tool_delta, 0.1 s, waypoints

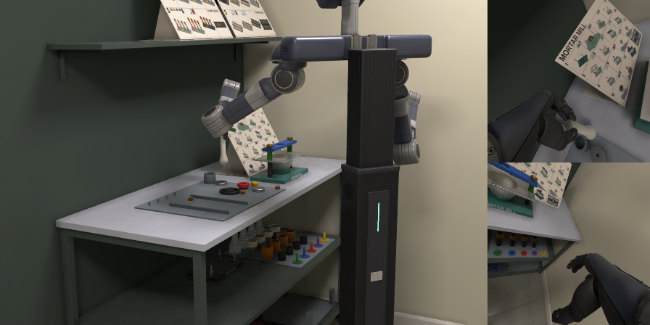R 613 493 2749, 0 100 0, -37 0 93, 84, tips 15 -3 124, 23 96 125, 7 96 125, -10 40 66, -22 39 60. L -90 442 2727, 0 100 0, 43 0 -90, 13, tips 15 -31 124, 24 -57 125, 7 -61 125, -10 -42 56, -22 -42 51. Base. Camera 644, 0 20 98, 100 1 0

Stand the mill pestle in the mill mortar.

R499500500500500500501t500499500i500501500m500500500r500500500l500500500 L576502470500500503487t502476491i497511496m499514494r500499500l501500501 B500500500
